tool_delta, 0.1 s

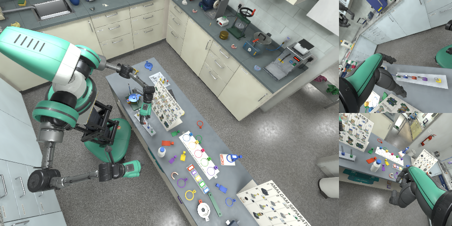R -96 893 120, 0 100 0, 96 0 29, 15, tips 17 26 106, 17 68 108, 6 44 74, -10 40 66, -22 39 60. L -75 1044 500, 8 100 -3, 29 0 96, 96, tips 15 10 124, 24 -102 126, 7 -103 125, -10 -41 66, -21 -40 59. Base. Camera 1214, 9 88 46, 99 -10 0

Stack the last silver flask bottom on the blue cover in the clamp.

R500500500500500500501t500500500i500500500m500500500r500500499l500500500 L500500500500500500499t500500500i500498500m500500500r500500500l500500500 B501499500
